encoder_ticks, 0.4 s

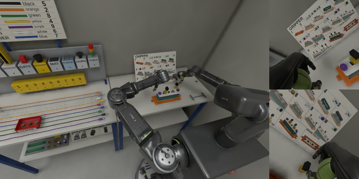R joints 77 48 -73 85 57 -68 40, 618 -277 94, -1 -2 -100, 100 -2 -1, 22, tips 15 21 124, 15 73 125, 6 44 74, -10 40 66, -22 39 59. L joints 98 25 -87 103 62 -87 78, 518 38 180, 0 0 -100, -100 0 0, 19, tips 16 -23 124, 15 -71 126, 7 -43 74, -10 -41 66, -22 -39 59. Torso joints 352. Base. Camera -38 390 815, 65 -24 -72, -28 -96 7
2925,2589,1212,3017,2694,1279,2507,22,15,21,124,15,73,125,6,44,74,-10,40,66,-22,39,59,3161,2334,1057,3220,2755,1064,2933,19,16,-23,124,15,-71,126,7,-43,74,-10,-41,66,-22,-39,59,352,0,0,2048

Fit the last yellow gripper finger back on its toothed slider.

2924,2589,1212,3016,2694,1279,2506,22,15,22,124,15,73,125,6,44,74,-10,40,66,-21,39,60,3146,2486,1074,3296,2764,1094,2863,20,15,-23,124,15,-71,126,7,-43,74,-10,-40,66,-22,-40,59,352,0,0,2048
